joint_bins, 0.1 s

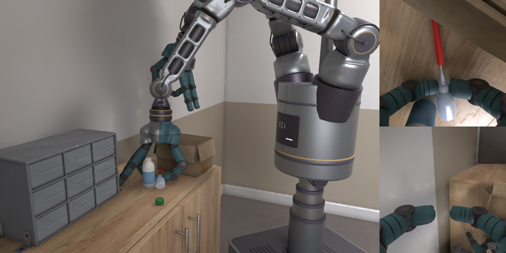R joints -38 30 -34 121 -57 32 -78, 658 -262 314, 30 -35 -89, -60 65 -46, 23, tips 0 -27 208, 37 161 210, 0 24 211, -37 164 207. L joints -21 71 -20 81 -5 32 -4, 767 33 7, 5 2 -100, -93 37 -3, 14, tips 0 24 208, 37 -147 220, 0 -18 210, -37 -144 223. Torso joints 193. Camera 1031 1057 442, -35 -91 -21, -94 35 0

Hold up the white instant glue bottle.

128 128 128 128 128 128 128 29 128 128 128 128 128 128 128 128 128 128 128 128 127 128 127 128 130 129 133 0 128 128 128 128 129 129 128 128 128 128 128 128 128
